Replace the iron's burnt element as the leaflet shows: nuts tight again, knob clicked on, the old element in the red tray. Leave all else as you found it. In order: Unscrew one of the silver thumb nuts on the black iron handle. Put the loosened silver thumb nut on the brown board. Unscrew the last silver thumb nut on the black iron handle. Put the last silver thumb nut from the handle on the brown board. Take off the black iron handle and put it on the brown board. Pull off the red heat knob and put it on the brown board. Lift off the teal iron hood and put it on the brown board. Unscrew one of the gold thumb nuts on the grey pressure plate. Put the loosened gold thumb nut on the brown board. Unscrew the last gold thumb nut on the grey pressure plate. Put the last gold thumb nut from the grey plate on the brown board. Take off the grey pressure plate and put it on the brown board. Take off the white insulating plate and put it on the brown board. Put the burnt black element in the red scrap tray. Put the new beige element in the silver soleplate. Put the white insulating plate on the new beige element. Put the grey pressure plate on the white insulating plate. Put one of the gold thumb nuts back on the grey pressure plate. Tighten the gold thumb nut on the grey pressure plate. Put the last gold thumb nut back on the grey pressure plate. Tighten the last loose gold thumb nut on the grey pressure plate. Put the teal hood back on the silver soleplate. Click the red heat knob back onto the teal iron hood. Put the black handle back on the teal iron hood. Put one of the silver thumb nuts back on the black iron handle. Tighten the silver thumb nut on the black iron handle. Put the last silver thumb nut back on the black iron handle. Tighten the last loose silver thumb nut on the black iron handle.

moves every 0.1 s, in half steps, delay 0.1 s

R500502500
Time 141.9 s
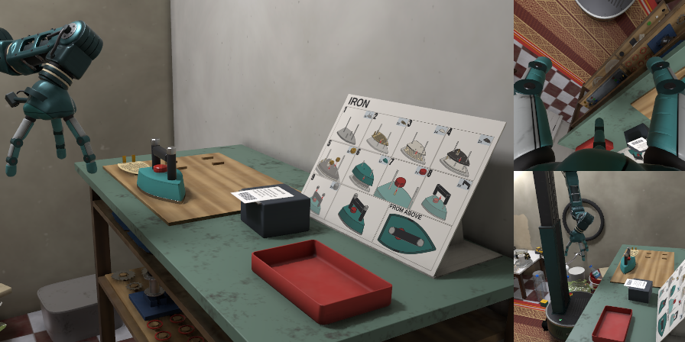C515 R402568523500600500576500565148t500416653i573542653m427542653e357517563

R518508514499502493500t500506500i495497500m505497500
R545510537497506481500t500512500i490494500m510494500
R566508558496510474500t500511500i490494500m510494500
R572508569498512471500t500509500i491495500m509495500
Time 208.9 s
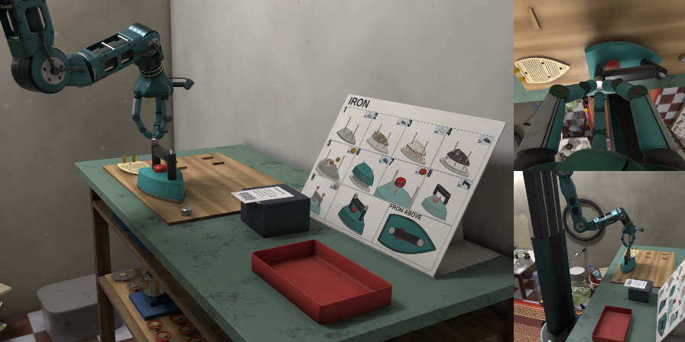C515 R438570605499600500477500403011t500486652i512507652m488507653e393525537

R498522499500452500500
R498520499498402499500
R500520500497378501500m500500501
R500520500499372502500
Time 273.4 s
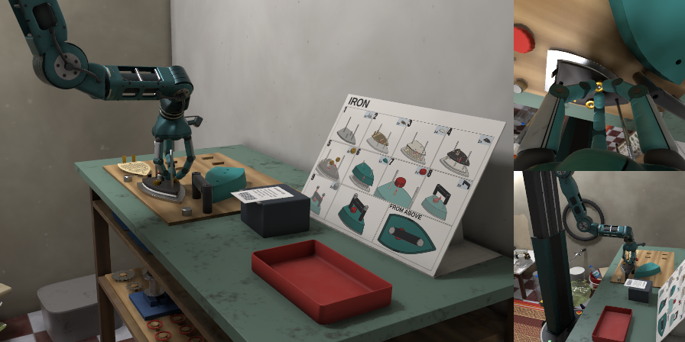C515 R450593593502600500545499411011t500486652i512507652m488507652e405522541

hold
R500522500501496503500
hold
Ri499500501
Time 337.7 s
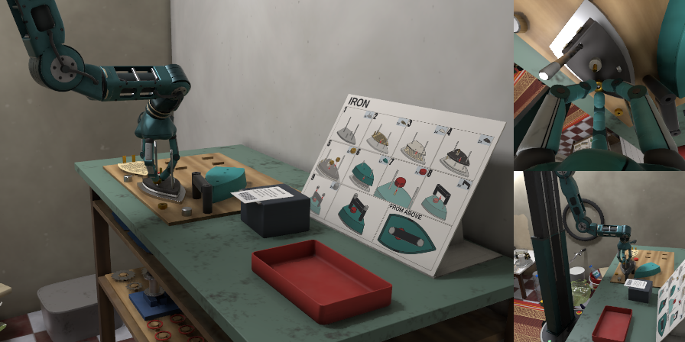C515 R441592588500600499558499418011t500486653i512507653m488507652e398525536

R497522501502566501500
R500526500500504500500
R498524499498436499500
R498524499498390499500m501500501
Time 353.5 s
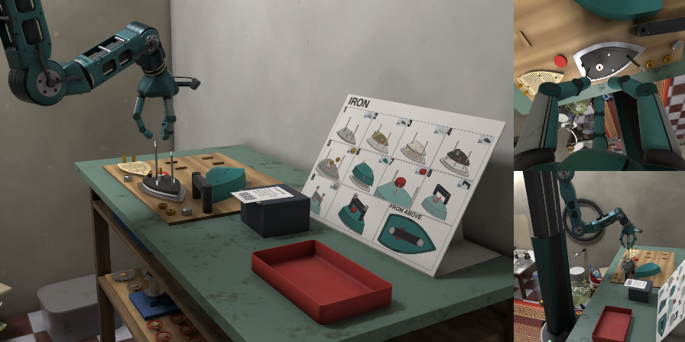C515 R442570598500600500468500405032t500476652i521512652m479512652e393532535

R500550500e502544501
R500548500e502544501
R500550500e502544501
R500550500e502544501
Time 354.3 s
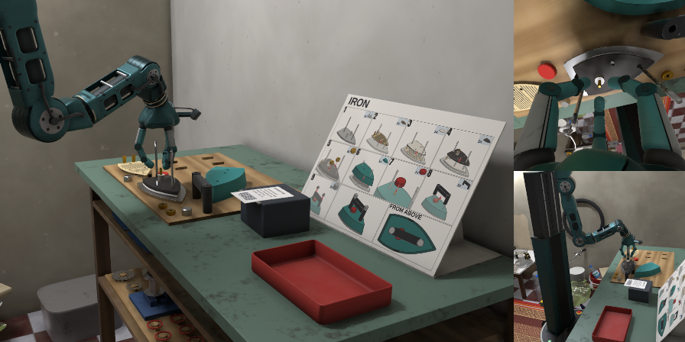C515 R442588598500600500468500405032t500476652i521512652m479512652e393552535

hold
hold
hold
R501526498
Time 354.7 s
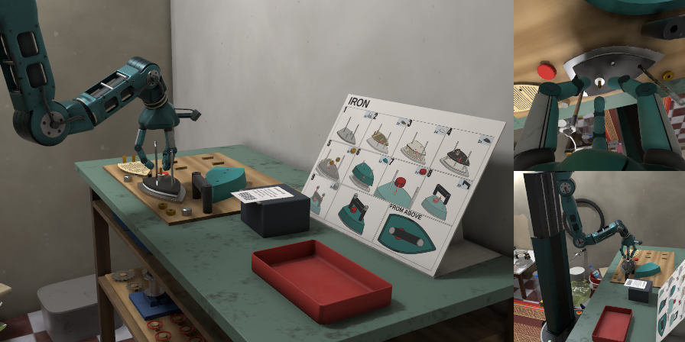C515 R442588598500600500468500405032t500476652i521512652m479512652e393551535

R501542498
R499544497500498500500
R498536499500498500500
R498524499
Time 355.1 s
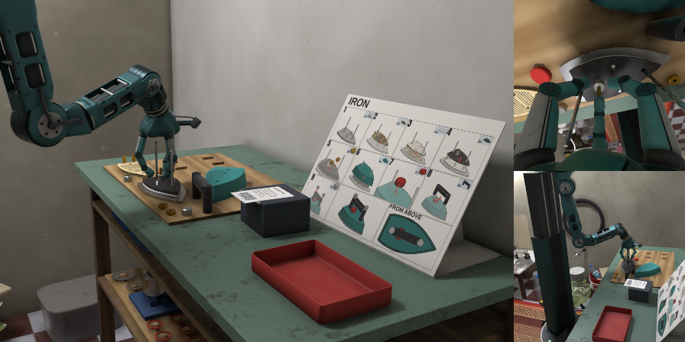C515 R442593598500600500468500405032t500476652i521512652m479512652e392551534

hold
hold
Rt500505500i496498500m504498500
hold
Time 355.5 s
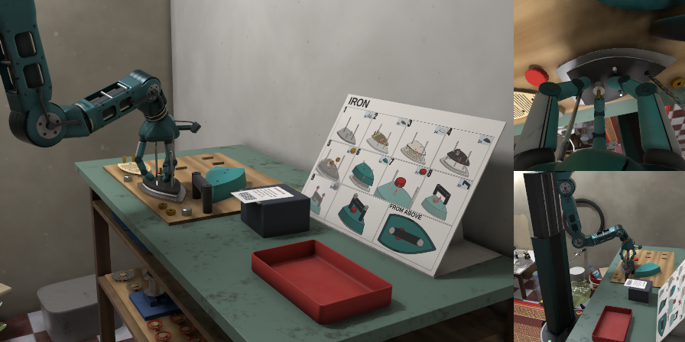C515 R441595597500600500468500405031t500476652i521512652m479512652e392551533

Rt500505500m504498500
Rt500505500i496498500m504498500
Rt500504500i496498500m504498500
Rt500505500i496498500m504498500
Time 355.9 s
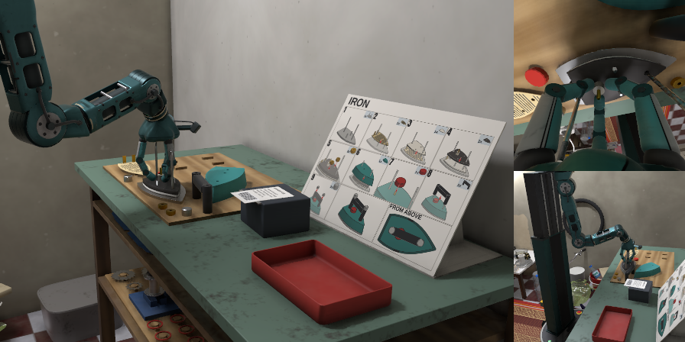C515 R441595597500600500468500405020t500482652i516509652m484509652e392551533

R500508500t500499500i496498500m504498500
Ri496498500m504498500
Ri501500500m502499500
R500508500t500517492i482490488m518490488
R500508500498500499500t500531481i466480471m533481471
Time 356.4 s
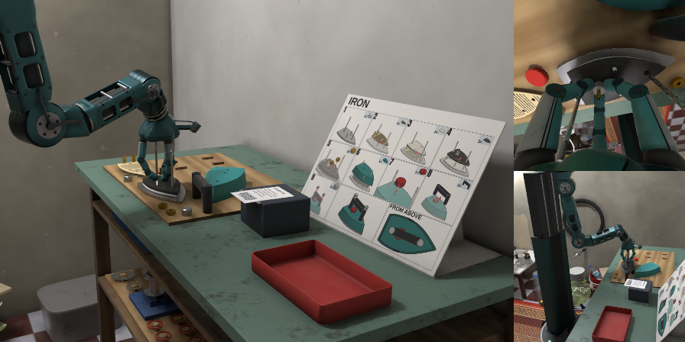C515 R441595597500600500468500405015t500482652i513508653m487507653e392551533

R501506503495500498500t500539471i457475454m542476454
R499504502493500497500t500537472i458476456m541476456
R499500502492500494500
R500498500492500494500t500536473
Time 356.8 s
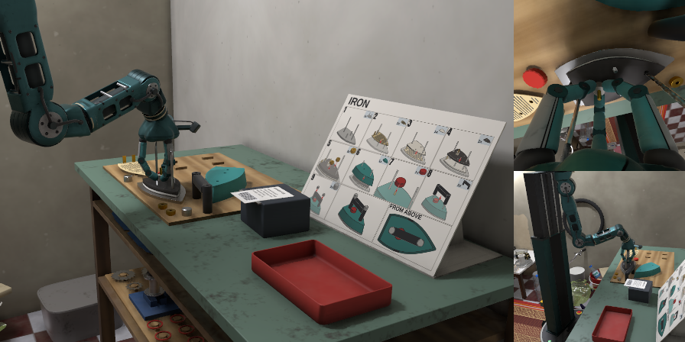C515 R441596598502600497469497405010t500486651i512507651m489506651e392551534

R500496500494500495500
R500492500495500498500
R500484500
R500478500
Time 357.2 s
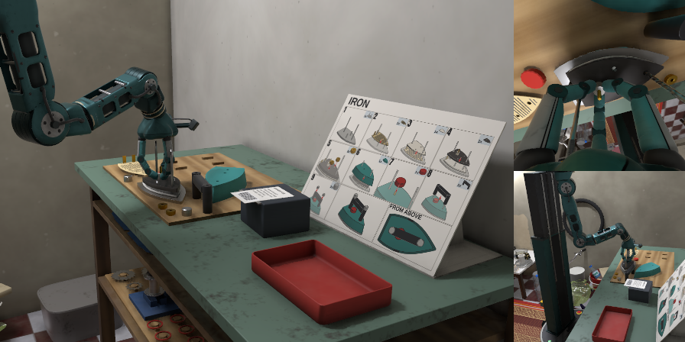C515 R441594598504600492469494405010t500486651i512507651m489506651e392551535

R500468500
R500454500
R500438500
R500428500
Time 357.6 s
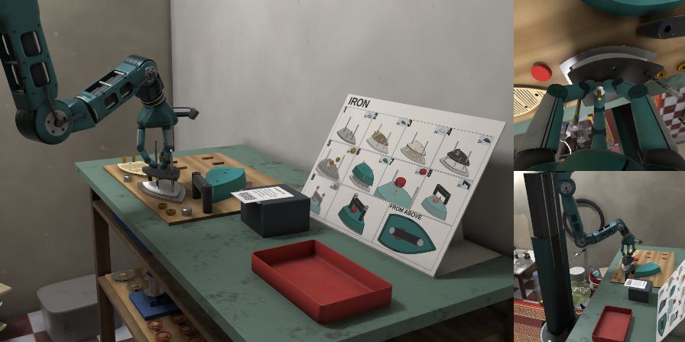C515 R441586598504600492469494405010t500486651i512507651m489506651e393551537

R500422500
R500428500
R500442500
R500462500
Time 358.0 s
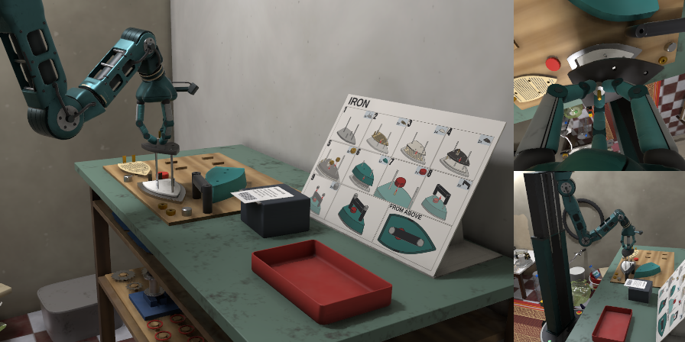C515 R441570598505600493468494405010t500486651i512507651m489506651e398549542

R500484500
hold
hold
hold
hold
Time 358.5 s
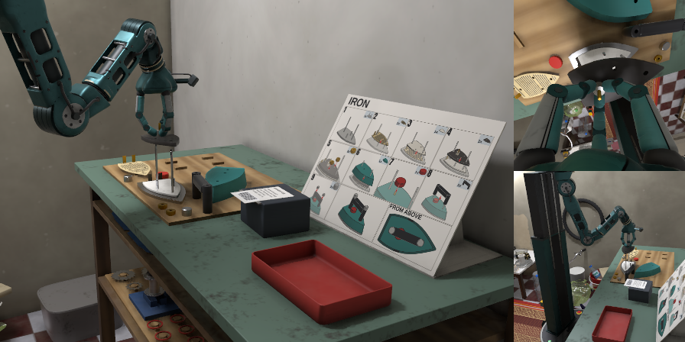C515 R441567598504600492468494405010t500486651i512507651m489506651e400548545

R525488498498502499500
R554480496499506497500
R586492494501510498500
R602518493502514501500i458477456m541478457
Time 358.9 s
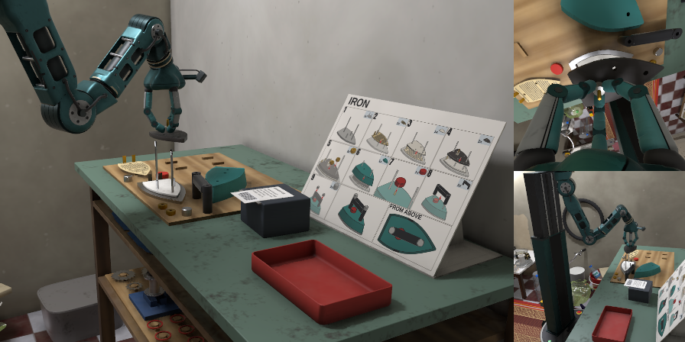C515 R449564597505600492466494406010t500486651i512507651m489506651e403547547

R609532492503516499500i458477456m541478457
R606534493503516499500i458477456m541478457
R604536492503516499500i458477456m541478457
R606536493503516497500i458477456m541478457
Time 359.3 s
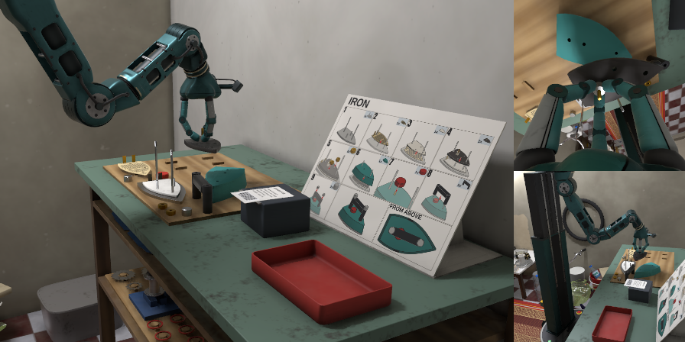C515 R471570596502600493456495411010t500486651i512507651m489506651e413544548

R606536493502516496500i458477456m541478457
R605536494502514496500i458477456m541478457
R604542494503516497500i458478456m541478457
R599548494503516497500i458478456m541478457
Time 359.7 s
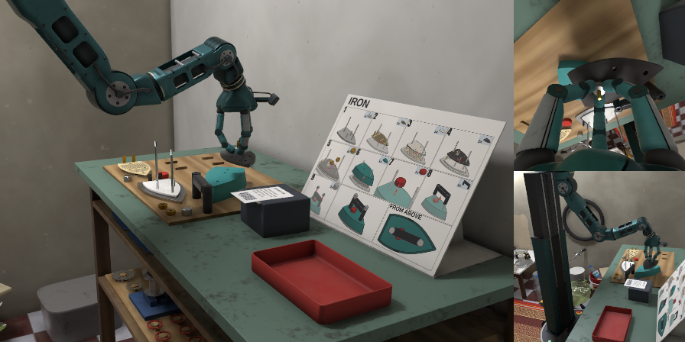C515 R493578594502600494446496416010t500486651i512507651m489506651e425537550

R583558495503512499500i458478456m541478457
R564566498501508498500i458478456m541478457
R538570499i458478456m541478457
R520560500502502496500i458478456m541478457
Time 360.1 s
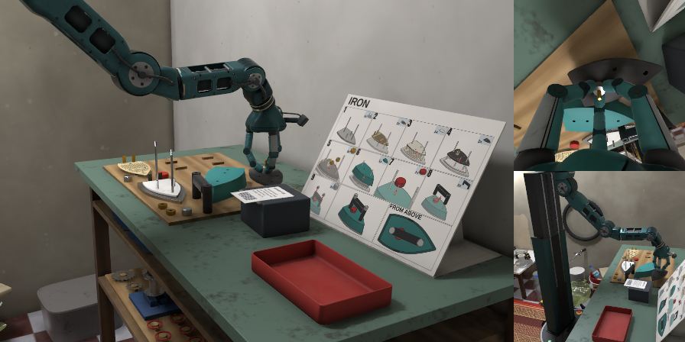C515 R509590593501600495439497421010t500486651i512507651m489506651e437528552

R506546501i458478456m541478457
R502532501i458478456m541478457
R497518501i458478456m541478457
Ri458478456m541479457
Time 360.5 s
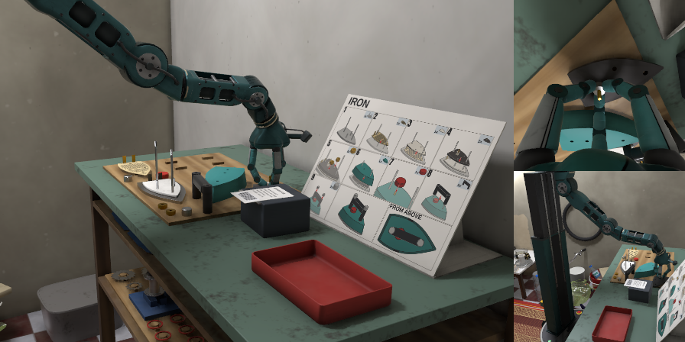C515 R510599593502600496439498421010t500486651i512507651m489506651e441524553

Ri458478456m541479457
Ri458478456m541479457
Ri457478456m541479457
Ri457478456m541479457
Ri457478456m541479458
Ri457478456m541479458
R498500499i457478456m541479458
Ri457478456m541479458
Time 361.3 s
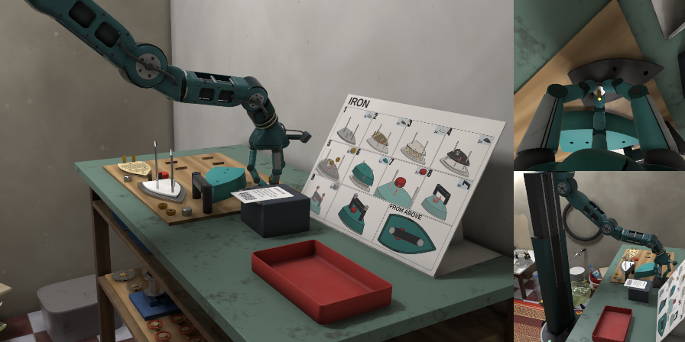C515 R510599593502600496439498421010t500486651i512507651m489506651e441524553

Ri457478456m541479458
Ri457478456m542479458
R500506500t500520489i474487482m525488483
Rt500501500i499500500m501500500
Rt500499500i501500500m499500500
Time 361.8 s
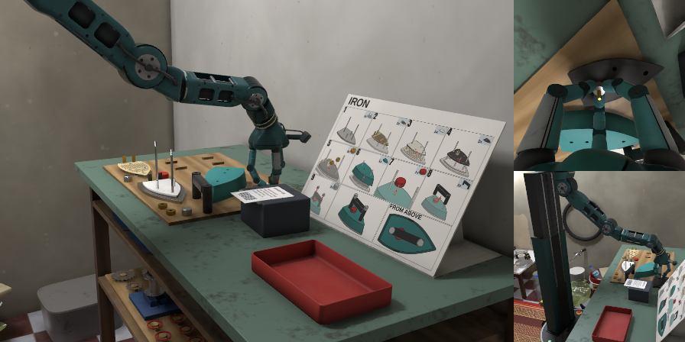C515 R510599593502600496439498421010t500486651i512507651m489506651e441524553

Rt500499500i501501500m499501500
Rt500499499i501500499m499500499
Rt500498499i501501499m499501499
Rt500491500i508505500m491505500
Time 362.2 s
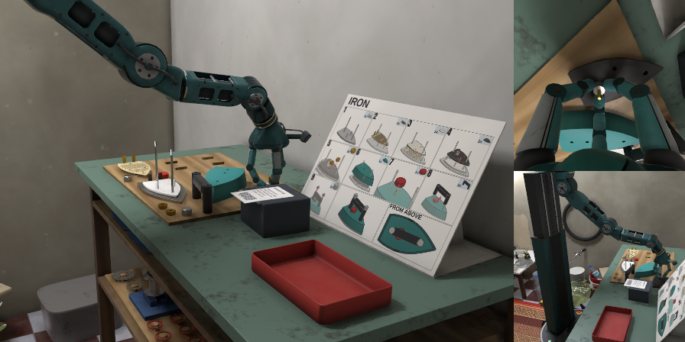C515 R510599593503600496439498421016t500483652i514508652m487508652e441524553

Rt500484500i514508500m485509500
Rt500481501i517510501m482510501
Rt500480501i517510501m481511501
R500506500t500483501i514508501m482510501
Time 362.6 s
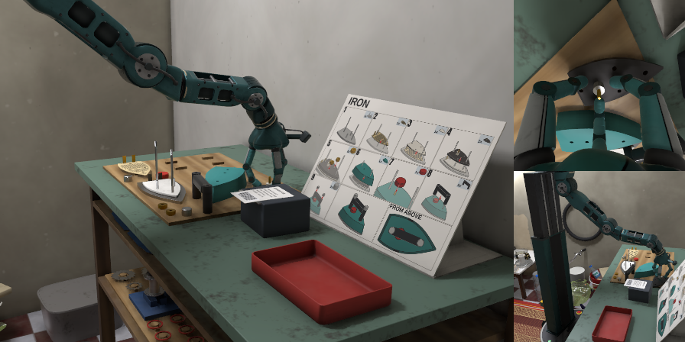C515 R510599593503600496439498421044t500468652i526515652m475515651e441524553

Rt500488500i509505500m484509500
Rt500497500m487507500
Rt500501500m498501500
R500492500t500502500m503498500
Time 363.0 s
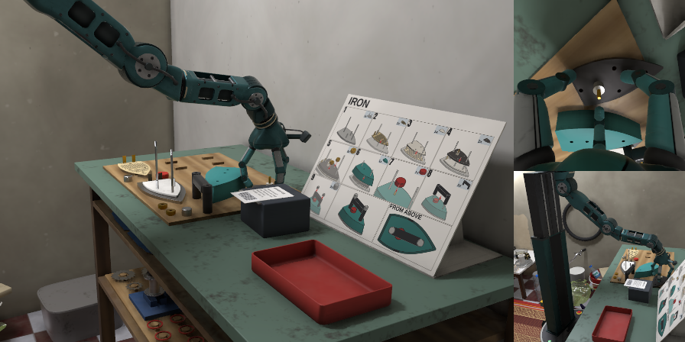C515 R510599593502600496439498421080t500452652i539523653m456525652e441524553

R500468500t500502500m505497501
R489444500500498500500
R467434501500492500500m502499500
R439444504499480502500
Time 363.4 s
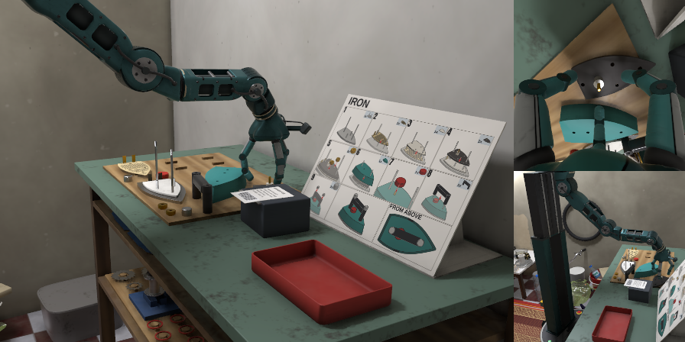C515 R509590593503600496440499420076t500454652i540523653m460523653e436529552

R413466503499464502500
R395488504500454504500
R388500505500450504500
R390504506500448504500
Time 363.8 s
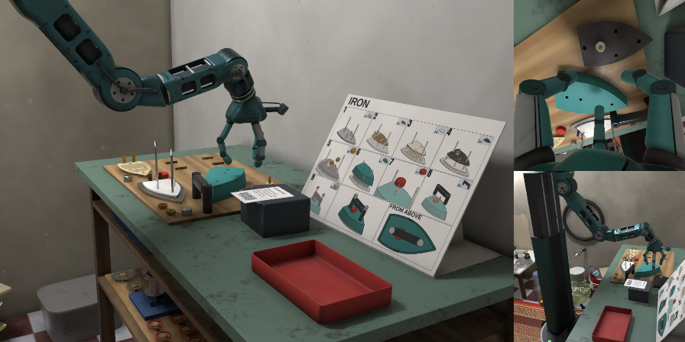C515 R493583594503600497458499409075t500454652i540523653m460523652e427537549

R390504506500448504500
R390504506502450505500
R388506505502450505500
R393514505500450504500
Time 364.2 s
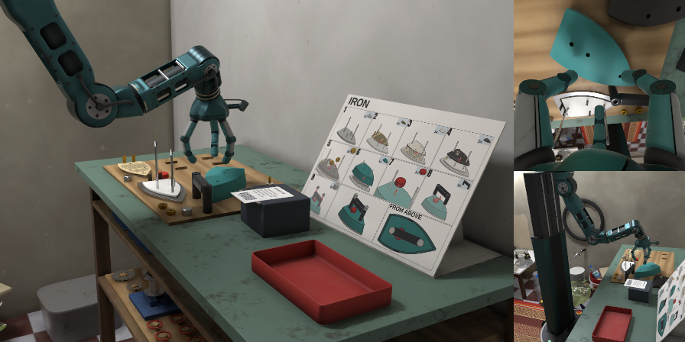C515 R471582595502600499493499400075t500454652i540523653m460523652e415544545

R401528506501452503500
R421542504501458503500
R449556501500464504500
R475548502500474504500
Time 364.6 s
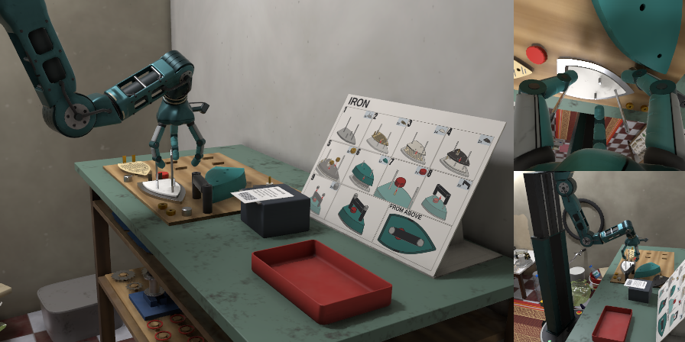C515 R451586596502600500526499403075t500454652i540523653m460523652e404548541

R493530501
hold
hold
hold
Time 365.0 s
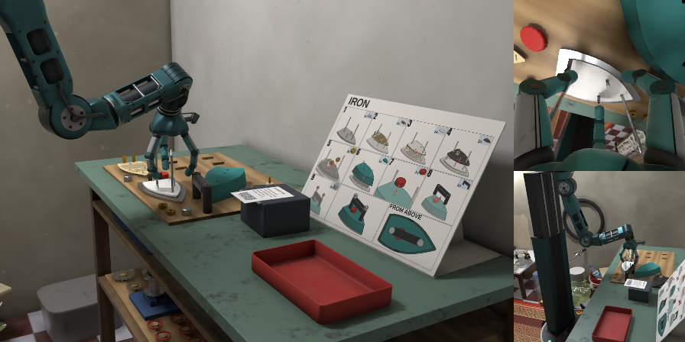C515 R448592596500600500537500407075t500454652i540523653m460523652e403549540

hold
R500506500
hold
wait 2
Rt500487500i490494500m490506500
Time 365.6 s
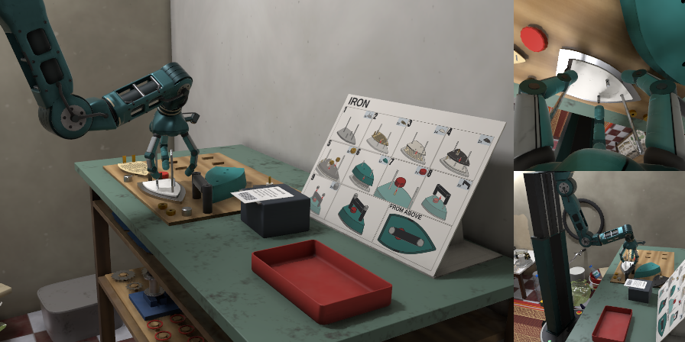C515 R448591596500600500537500407075t500454652i540523653m460523652e403549540

Rt500483500i484491500m483510500
hold
hold
hold
